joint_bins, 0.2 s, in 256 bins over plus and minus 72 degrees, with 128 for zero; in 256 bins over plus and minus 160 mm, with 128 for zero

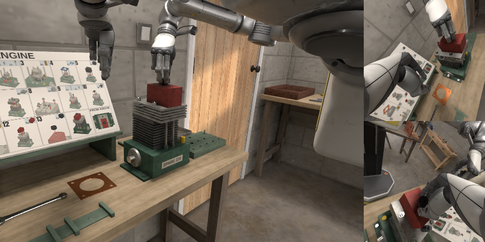R joints 84 42 -62 88 123 -80 -59, 613 -27 321, 0 1 -100, -53 85 1, 29, tips 15 27 134, 26 72 136, 7 73 135, -11 46 60. L joints 85 79 -76 129 76 -52 42, 593 196 351, 0 0 -100, -81 58 0, 11, tips 15 -31 134, 16 -69 135, 7 -47 80, -11 -44 72. Torso joints 697. Base. Camera 42 512 422, 64 -71 -29, -73 -68 6

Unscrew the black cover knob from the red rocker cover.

128 134 125 138 123 142 147 75 128 123 129 128 131 128 128 130 128 128 128 128 128 128 128 128 128 128 128 29 128 128 128 128 128 128 128 128 128 128 128 128 128 128 128 128
